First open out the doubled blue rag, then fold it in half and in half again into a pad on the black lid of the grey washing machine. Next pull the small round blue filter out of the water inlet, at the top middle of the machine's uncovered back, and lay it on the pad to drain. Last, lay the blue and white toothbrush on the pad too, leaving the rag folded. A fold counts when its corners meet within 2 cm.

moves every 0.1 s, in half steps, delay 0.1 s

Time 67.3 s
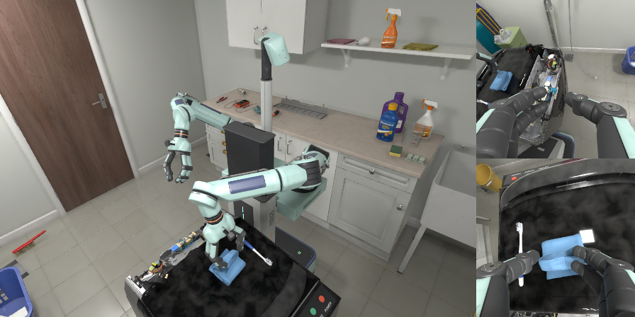C532 R484699407521598497423514437058t500459677i515540678m485540678e553633439 L423666485483579441412515544030t500527676i515475678m485474678e416628612

R522514479492450511500e536492492
R520516481494452511500e534498490
R517518485494454509500e533510485
R512518488495462507500e529510487
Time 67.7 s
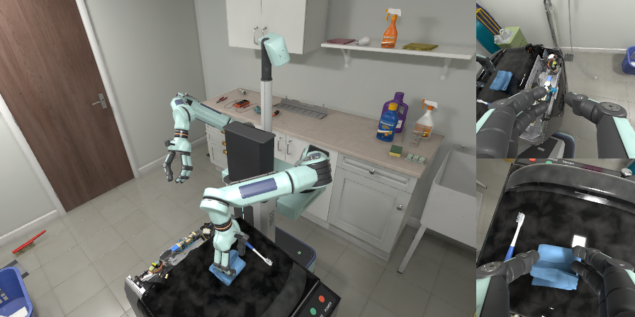C532 R488702403514599498450505413058t500459677i515540678m485540678e561633436 L423666485483579441412515544030t500527676i515475678m485474678e416628612

R505522495497472506500
R495526503497484504500
R488526508500494502500
R486518512
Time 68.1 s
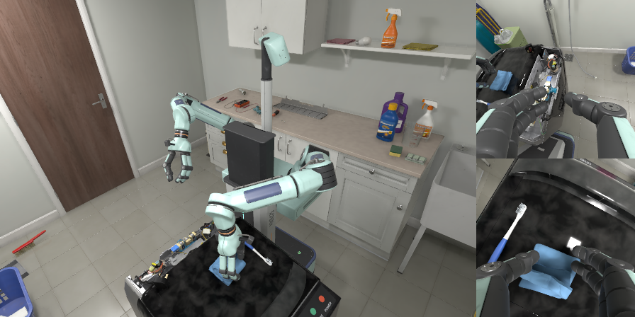C532 R489707402511599498467502406058t500459677i515540678m485540678e564635434 L423666485483579441412515544030t500527676i515475678m485474678e416628612

R485510514502502500500
R485502514500504500500
R486498512500504500500
R486496510500506500500
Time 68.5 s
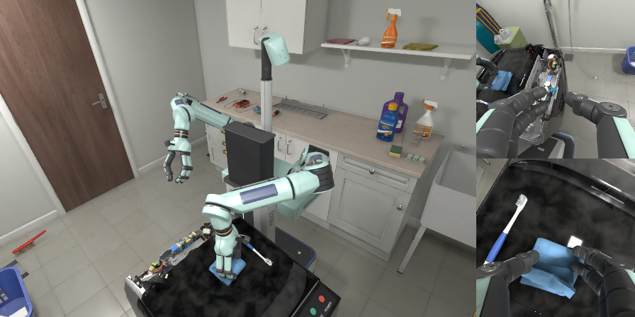C532 R485709405511599498465502406058t500459677i515540678m485540678e562636434 L423666485483579441412515544030t500527676i515475678m485474678e416628612

R486496510500506500500
R486496512500506500500
R488496512
R490498510500504502500
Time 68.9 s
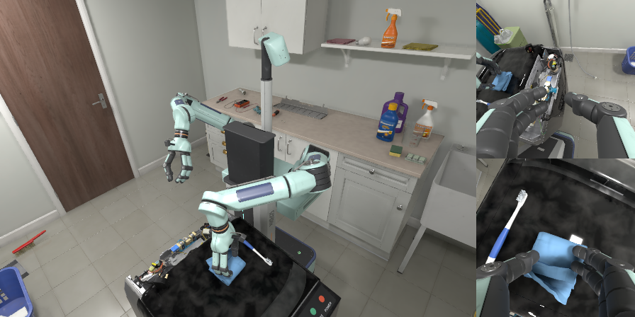C532 R482708407511599498462502408058t500459677i515540678m485540678e560636435 L423666485483579441412514544030t500527676i515475678m485474678e416628612

R493498507
R495498503
hold
hold
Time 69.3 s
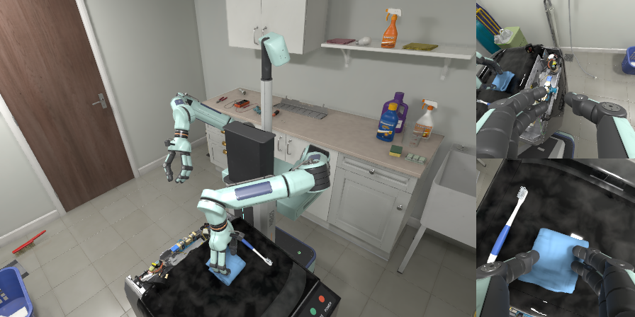C532 R481708409510599498460502408058t500459677i515540678m485540678e559636435 L423666485483579441412515544030t500527676i515475678m485474678e416628612

hold
hold
R505500495500502500500
R510500488500506500500
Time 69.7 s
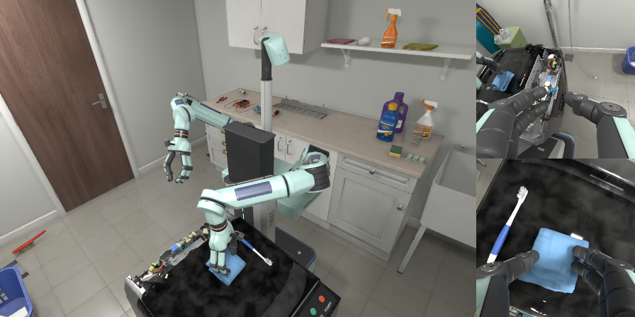C532 R481708409510599498460502408058t500459677i515540678m485540678e559636435 L423666485483579441412515544030t500527676i515475678m485474678e416628612

R518500479500508500500
R521500475500510500500
R520504479
R515508486500504500500
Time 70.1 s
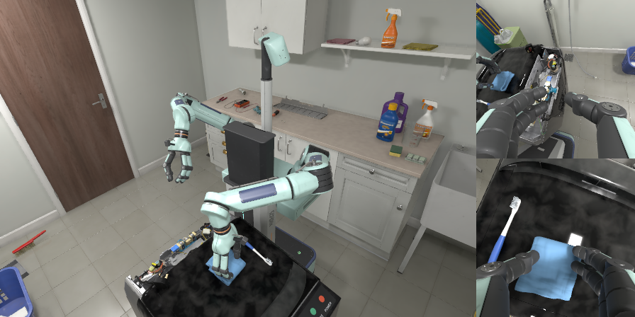C532 R485708404510599497455502411058t500459677i515540678m485540678e562637434 L423666485483579441412515544030t500527676i515475678m485474678e416628612

R510512490
R508512491
R507508493
R507504495500498500500
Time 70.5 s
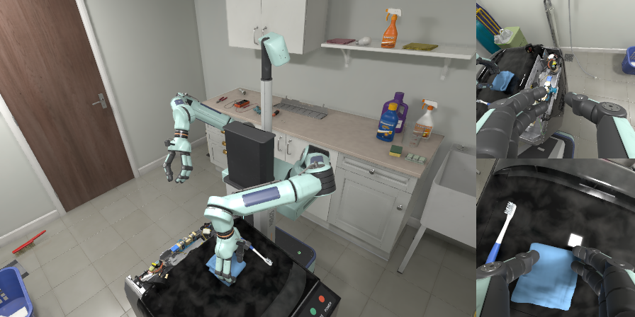C532 R487710402510599497454502411058t500459677i515540678m485540678e564638433 L423666485483579441412515544030t500527676i515475678m485474678e416628612

R507502495
R507502493500496498500
R507502493
R505502495500498500500
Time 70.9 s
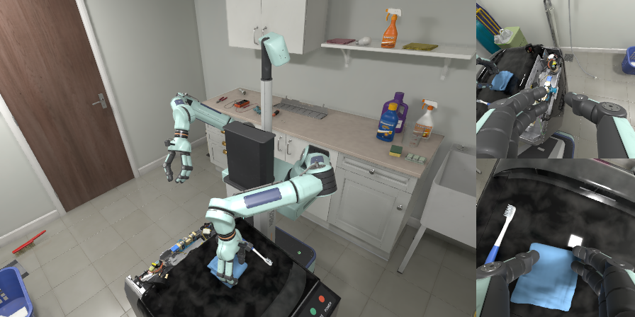C532 R488711401511599497456502410058t500459677i515540678m485540678e564638433 L423666485483579441412515544030t500527676i515475678m485474678e416628612

R505502495500498500500
R505502497
hold
hold
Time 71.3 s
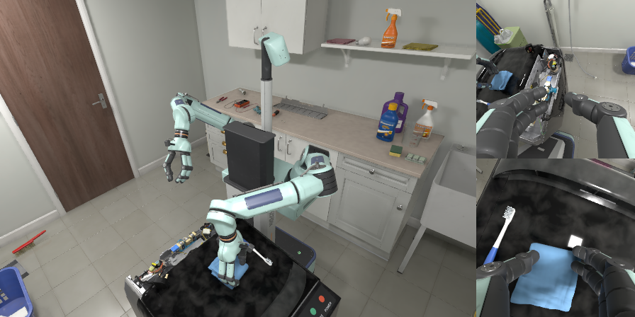C532 R489711400511599498457502410058t500459677i515540678m485540678e565639433 L423666485483579441412515544030t500527676i515475678m485474678e416628612

hold
R502488498t500496500i500504500m500503500
R502476498t500493500i500507500m500507500
R502470500500508502500t500490500i500510500m500510500
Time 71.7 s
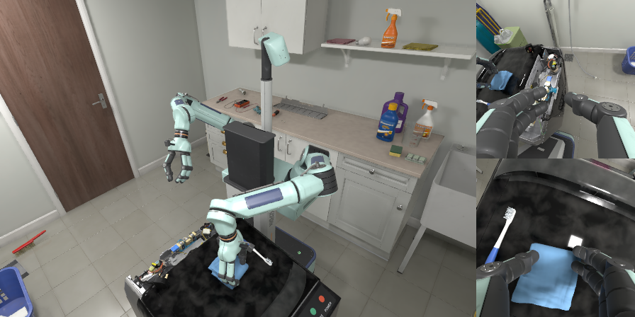C532 R489710400511599497457502410062t500457677i515541678m485541678e565638433 L423666485483579441412515544030t500527676i515475678m485474678e416628612

R500472502502520502500
R497480504502532502500m500504500
R492488509502540502500
R492494513503546505500
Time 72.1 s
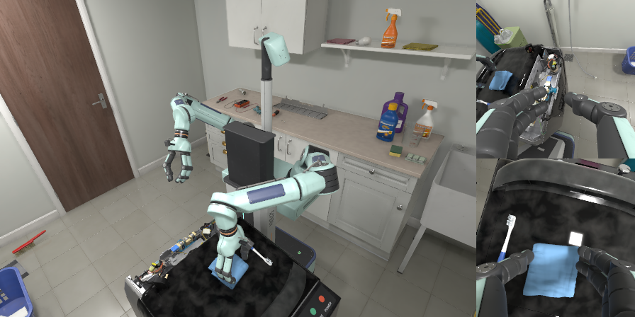C532 R489705400509600497442502419078t500449676i515550678m485550678e566637433 L423666485483579441412515544030t500527676i515475678m485474678e416628612

R492496513503548505500
R492498511503550505500
R490498512503550505500
R490498512503550505500
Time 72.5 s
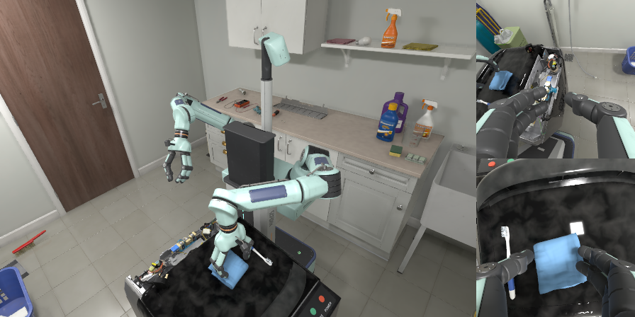C532 R487704403504600497417501445079t500449676i515550678m485550678e569640431 L423666485483579441412515544030t500527676i515475678m485474678e416628612

R492500513503550505500e508532487
R492500513503550505500
R490500510503550505500
R490498512503552507500
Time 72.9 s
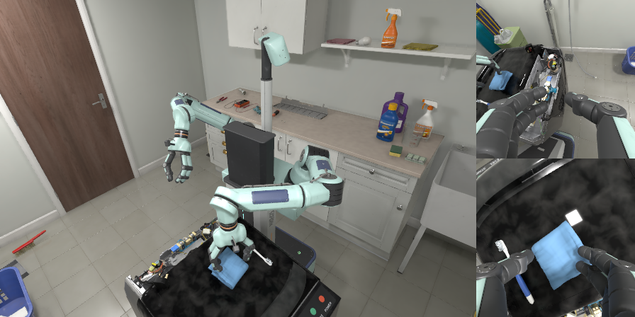C532 R485704405499600498402499479079t500449676i515550678m485550678e570646429 L423666485483579441412515544030t500527676i515475678m485474678e416628612

R489500514503552507500
R492500513503550505500
R490500512503548505500
R490500510503548505500
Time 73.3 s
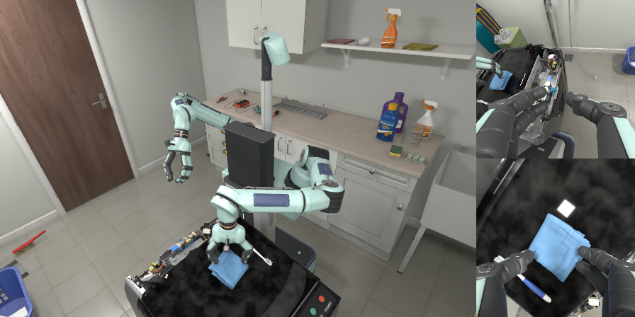C532 R483704408495600502402495517079t500449676i515550678m485550678e571652427 L423666485483579441412515544030t500527676i515475678m485474678e416628612

R490502510503546505500
R490504510501542504500
R492508511502538502500
R492512509502530500500
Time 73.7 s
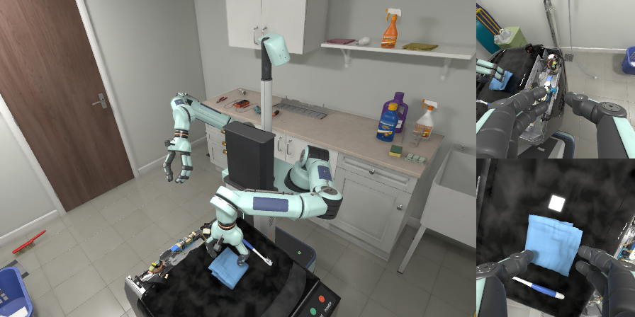C532 R480704411493600505413491548079t500449676i515550678m485550678e569657426 L423666485483579441412515544030t500527676i515475678m485474678e416628612

R493518507500520500500
R495524505498510500500
R497528506
R497524504e502506498
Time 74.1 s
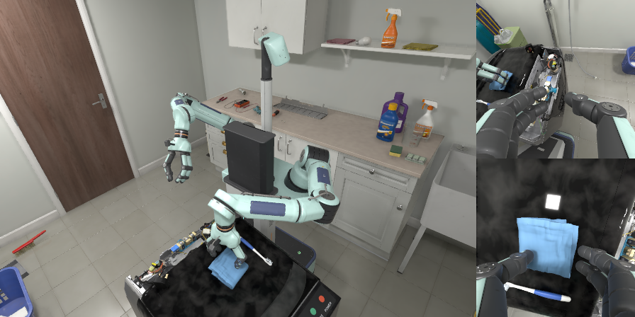C532 R479708412494600506420492559079t500449676i515550678m485550678e567662426 L423666485483579441412515544030t500527676i515475678m485474678e416628612

R498518502500500498500e500494502
hold
R500502502
hold
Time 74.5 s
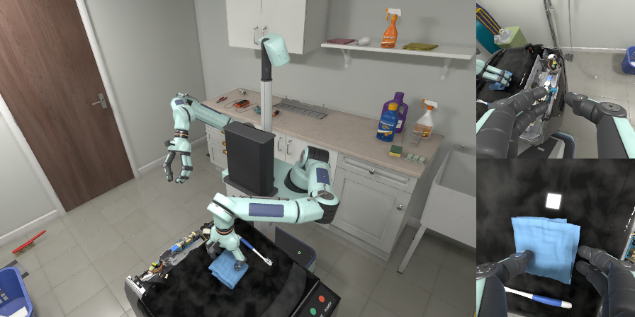C532 R479712412495600506420492559079t500448676i515550678m485550678e567662426 L423666485483579441412515544030t500527676i515475678m485474678e416628612

hold
hold
R502500498t500504500i500496500m500496500
R505500497500500502500t500507500i500493500m500493500
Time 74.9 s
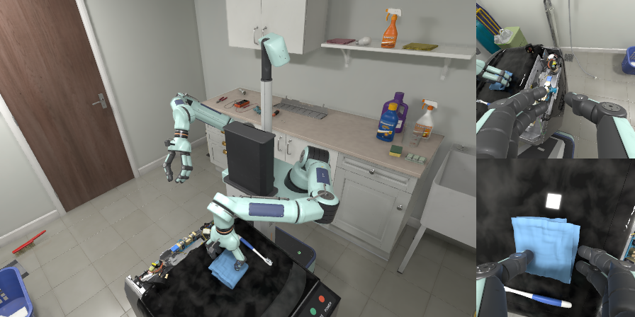C532 R479712413495600506420492559079t500448676i515550678m485550678e567662426 L423666485483579441412515544030t500527676i515475678m485474678e416628612

R507500495501500504500t500510500i500490500m500490500
R507498495505500507500t500511500i500489500m500489500
R507498495507500509500t500512500i500488500m500488500
R507498493508500510500t500505499i500496499m500496499
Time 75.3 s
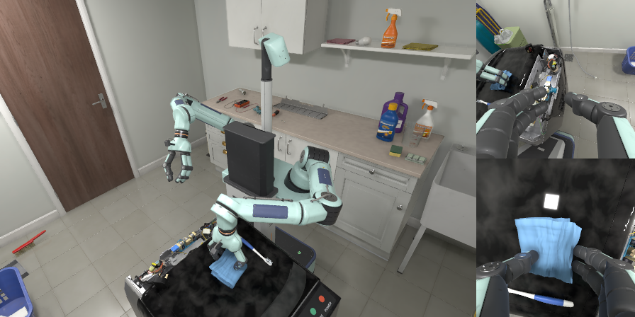C532 R480711412492599508420488559057t500459677i515539678m485539678e569663425 L423666485483579441412515544030t500527676i515475678m485474678e416628612

R507496495508500510500t500514497i500489498m500489498
R507498495507500509500t500522494i500483496m500483496e523504496
R507500495t500521494i500483496m500483496
R505500497502500502500t500513497i500488498m500488498e514490500 L500500500
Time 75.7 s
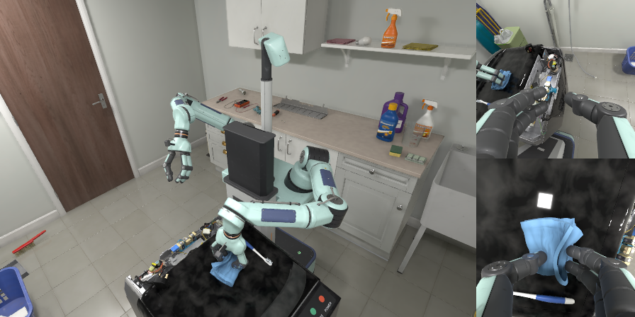C532 R481711410485598513421480558024t500478673i515524676m485524676e574665424 L423666485483579441412515544030t500527676i515475678m485474678e416628612

R505502497t500503500i500495500m500495500e508490501
R505500497t500499502i500499501m500499501
R504502499497500495500t500498502i500501501m500500501
R502502498493500491500t500497502i500502501m500501501
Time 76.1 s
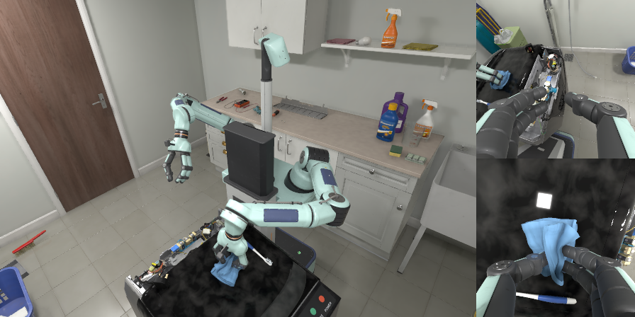C532 R482711410485598513421480558017t500481673i515519675m485520676e576664424 L423666485483579441412515544030t500527676i515475678m485474678e416628612

R498504502490500488500i500502502
R498506502488500486500t500498501m500501501
R497506504490500486500t500498501i500501501m500501501
R498506502492500488500t500498501
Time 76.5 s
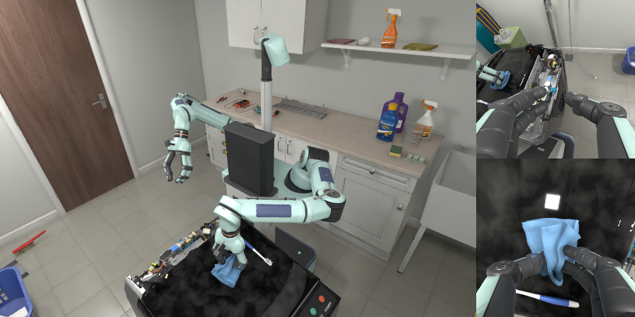C532 R482712410494600506420492559021t500478675i515522677m485521677e572660425 L423666485483579441412514544030t500527676i515475678m485474678e416628612

Rt500498501i500501500m500501501
Rm500502501
hold
Ri500501501
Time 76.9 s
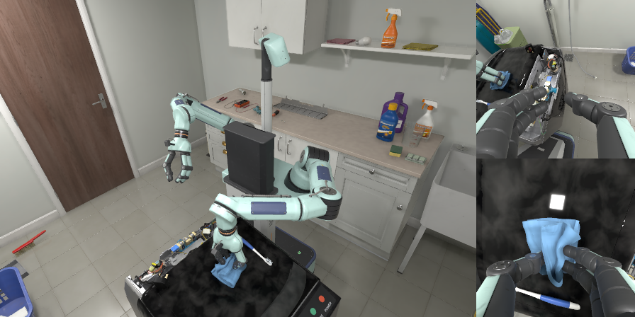C532 R482712410498600503420496559023t500476676i515522677m485521677e569658426 L423666485483579441412514544030t500527676i515475678m485474678e416628612

hold
R500502500497500495500t500498501i500502501m500503501
R500502500494500489500t500494501i500506501m500507501
R500502498492500488500t500491501i500510501m500510501
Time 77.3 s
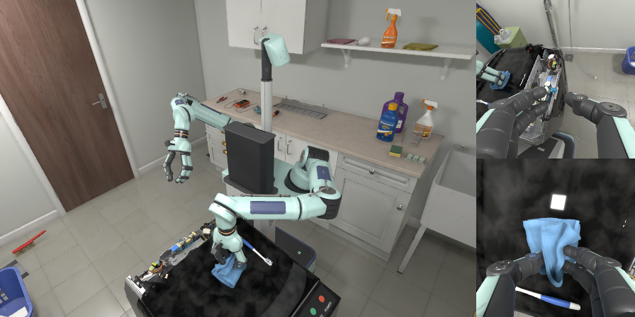C532 R482712410500600502420499559024t500475676i515522678m485522677e569657426 L424666485483579441412514544030t500527676i515475678m485474678e416628612

R500502498493500491500t500491500i500510501m500511501
R505502497t500493500i500510501m500509501
R505504497500500500500t500497500i500509501m500508501
R505504497502500502500i500508500m500506500
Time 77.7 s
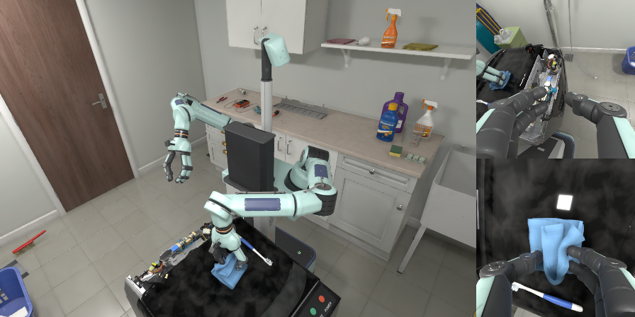C532 R483712409505600498420505559043t500466677i515530678m485532678e566655428 L423666485483579441412514544030t500527676i515475678m485474678e416628612

R507504497504500503500i500507500
R507504497503500505500i500507501m500503500
R505504497
R505504497502500502500t500501500i500504501
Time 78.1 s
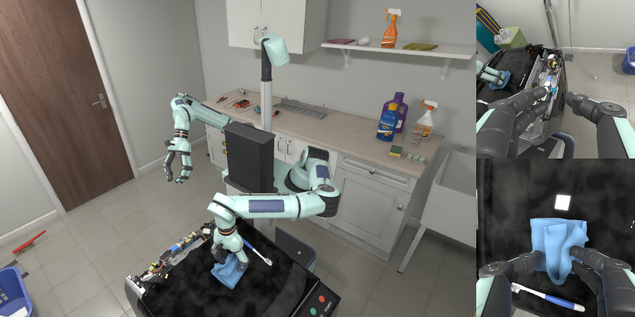C532 R484712408502600500419502559048t500465677i515535677m485537678e568656427 L423666485483579441412515544030t500527676i515475678m485474678e416628612

Rt500504499i500498500m500497500
R502504498502500500500t500507498i500495499m500494499
Rt500507498i500494499m500493499
R500504500t500505499i500496500
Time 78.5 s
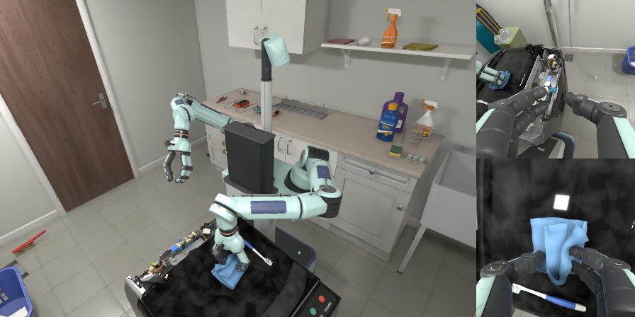C532 R485712408501600501419501559041t500470675i515533677m485534677e569656426 L423666485483579441412515544030t500527676i515475678m485474678e416628612

Rt500502500m500498500
Rt500500501
hold
R502500498t500496501i500503501m500502501
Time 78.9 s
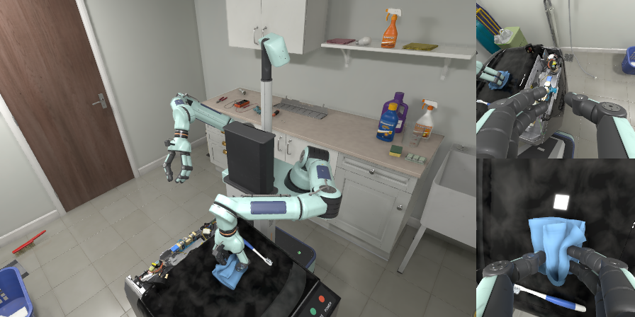C532 R485712408501600501419500559035t500473676i515529677m485531677e569657426 L423666485483579441412515544030t500527676i515475678m485474678e416628612

R505500497t500490501i500508501m500506501
R505502497t500487501i500510501m500509501
R505502497t500489500i500510501m500508500
R504502499t500494500i500509501m500507500
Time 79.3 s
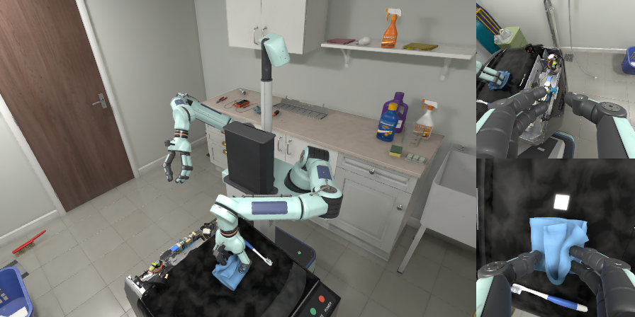C532 R485712407501600501419500559051t500462677i515535677m485537678e570657426 L423666485483579441412514544030t500527676i515475678m485474678e416628612

R502502498502500502500i500508501m500505500
Ri500507501m500502500
R500502500500500500500i500506501m500499500
R500502500
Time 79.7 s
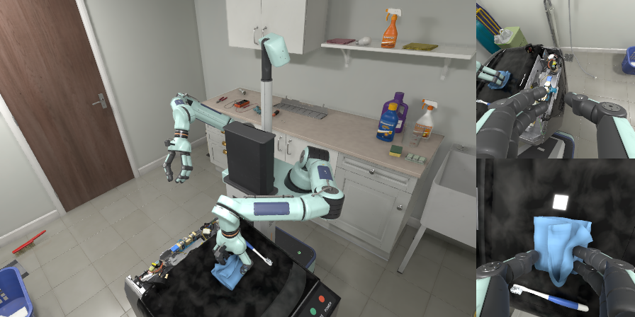C532 R486712407500600502419499559060t500458677i515540678m485542678e571657426 L423666485483579441412514544030t500527676i515475678m485474678e416628612

hold
hold
R498500502497500493500t500503500i500498500m500497500
R495496505494500489500t500505500i500496500m500495500
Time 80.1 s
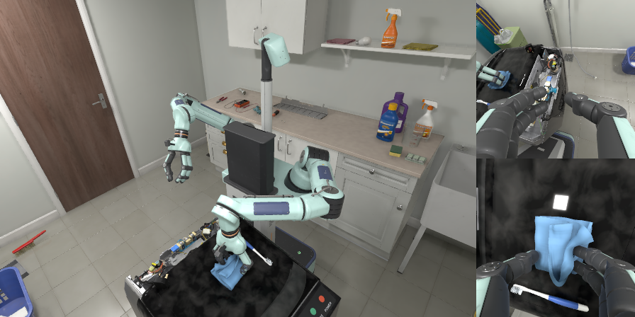C532 R486712407500600501419500559060t500458677i515541678m485541678e571657426 L423666485483579441412514544030t500527676i515475678m485474678e416628612

R493496507493500491500t500505500i500495500m500495500
R495498505495502493500t500505500i500496500m500495500
R495498503495502495500t500505500i500496500m500495500
R495500503495500495500t500505500i500496500m500495500
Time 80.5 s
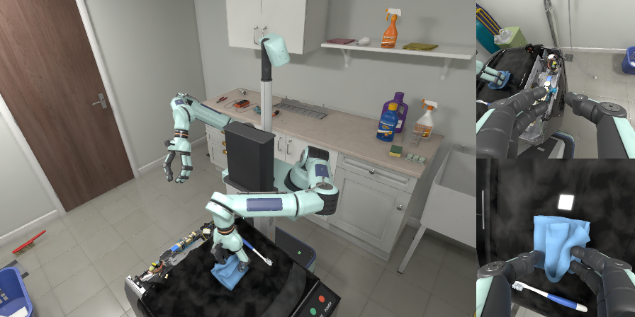C532 R485711408506600497420507560049t500464677i515536678m485536678e567654427 L423666485483579441412514544030t500527676i515475678m485474678e416628612

R493500505497500495500t500505500i500496500m500495500
R493500505497500495500t500505500i500496501m500495500
R495500505497500493500t500505500i500496501m500495500
R495500505497500493500t500505500i500496501m500495500
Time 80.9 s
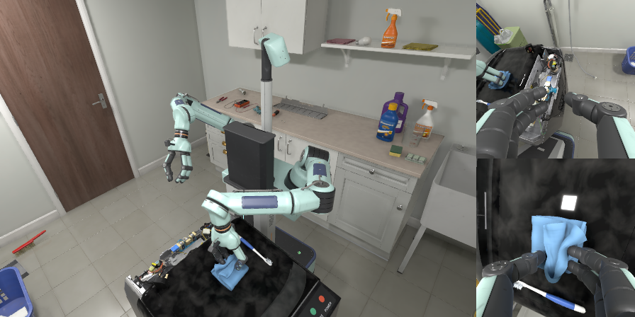C532 R484711409510599495420511559037t500471677i515530678m485530678e564653428 L423666485483579441412514544030t500527676i515475678m485474678e416628612

R493500503497500495500t500505500i500495500m500495500
R493500503497500495500t500505500i500495500m500495500
R495500503497500495500t500505500i500495500m500495500
R495500505495500495500t500505500i500496500m500495500
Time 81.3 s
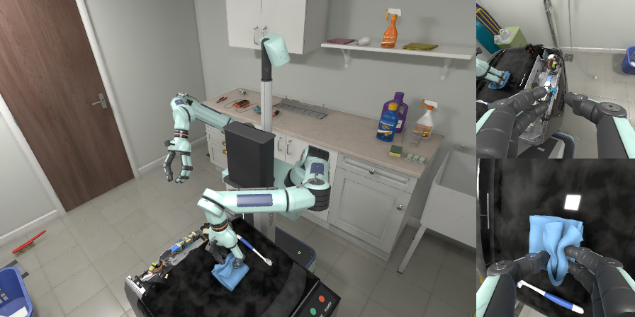C532 R482711409514599492421515559025t500477677i515524678m485524678e561651430 L423666485483579441412514544030t500527676i515475678m485474678e416628612

R493498505t500505500i500496500m500495500
R495500505497500495500t500505500i500496500m500495500
R495500503498500498500t500505500i500496501m500495500
R495500505t500505500i500496501m500495500
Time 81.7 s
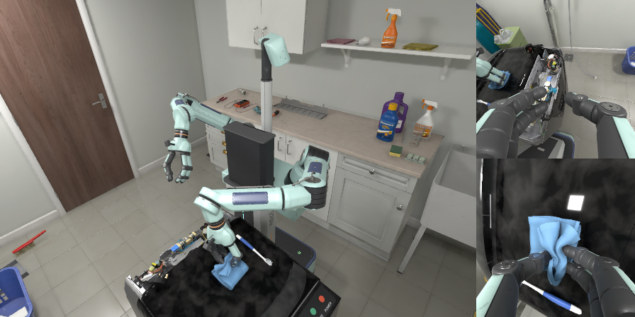C532 R481711410517598490421520558014t500482677i515519678m485519678e558650431 L423666485483579441412514544030t500527676i515475678m485474678e416628612

R495498505502500502500t500506500i500496500m500494500
R495500503504500503500t500506500i500494500m500494500
R496500501t500507499m500494499
Rt500502499i500494500m500493499
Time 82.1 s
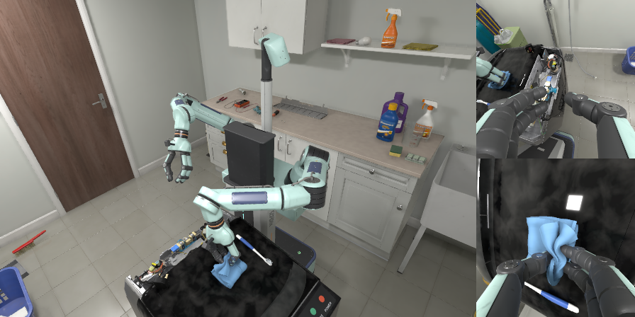C532 R480711411515598491421518559006t500486678i515515679m485514679e557650431 L423666485483579441412515544030t500527676i515475678m485474678e416628612

R500500502i500493499m500493499
Ri500492499m500493499
Ri500492499m500492499
R502500498500500502500i500492499m500492499
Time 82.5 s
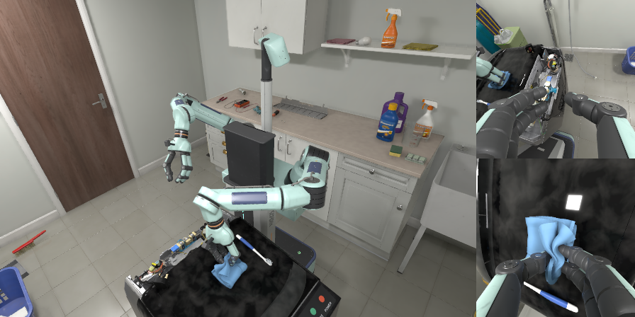C532 R480711411515598491421517559005t500483678i515511679m485511679e557650431 L423666485483579441412515544030t500527676i515475678m485474678e416628612

R509492493503500507500t500505498i500496498m500496498
R517484487508500510500t500511496i500493497m500494497
R519480483510500512500t500516494i500490495m500490495
R519480483510500514500t500517493i500487495m500488495
